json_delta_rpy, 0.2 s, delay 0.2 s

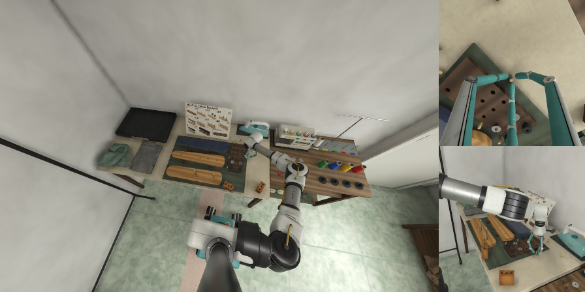R 647 -111 828, 0 0 -100, -92 -38 0, 19, tips 0 -16 200, 13 8 199, -14 8 199. Base. Camera 43 9 1992, 48 12 -87, 23 -97 0

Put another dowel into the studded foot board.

{"arm": {"grip": 0.07, "thumb": {"thumb_x": 0.0, "thumb_y": 4.6, "thumb_z": -0.4}, "index": {"index_x": -4.3, "index_y": -2.2, "index_z": -0.1}, "middle": {"middle_x": 4.3, "middle_y": -2.2, "middle_z": -0.1}}}
